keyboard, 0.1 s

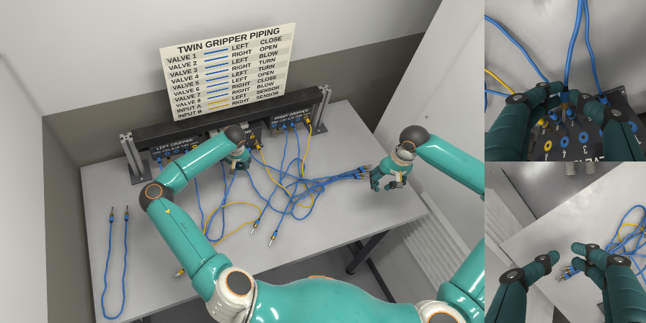R 467 925 564, 0 100 -1, -99 0 15, 15, tips 0 -16 146, 12 16 146, -12 16 147. L 4 1045 723, 5 97 23, -98 0 21, 7, tips 0 12 145, 12 -10 146, -12 -12 146. Base. Camera 1128, 2 82 58, 100 -2 0

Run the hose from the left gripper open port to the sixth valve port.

L> d1 f1 w9 k1 q1 x7
